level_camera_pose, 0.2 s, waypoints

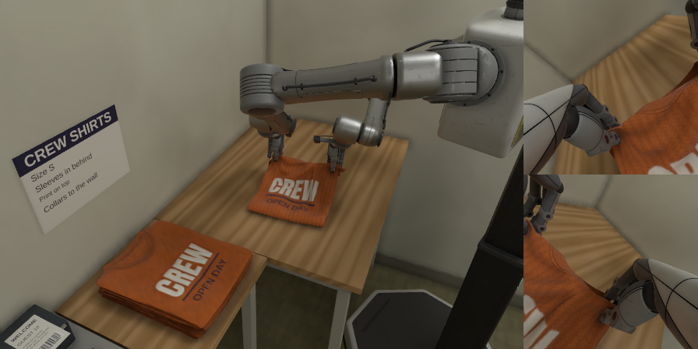R 246 749 1147, 0 100 0, 10 0 99, 8, tips 16 36 135, 25 60 136, 4 60 137, -12 55 131. L 52 750 1212, 0 100 0, -31 0 -95, 1, tips 17 -42 134, 26 -59 137, 7 -59 137, -11 -51 131. Base. Camera 854, 0 56 83, 100 0 0
R561687537500600500510500599008t500500500i500500500m500500500r500500500 L513687553500600500469500405001t500500500i500500500m500500500r500500500 B500500500

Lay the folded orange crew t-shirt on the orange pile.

R561686537500600500510500599000t507547476i495474488m501483491r500495498 L513687553500600500469500405000t505460477i492529486m499515492r500499500
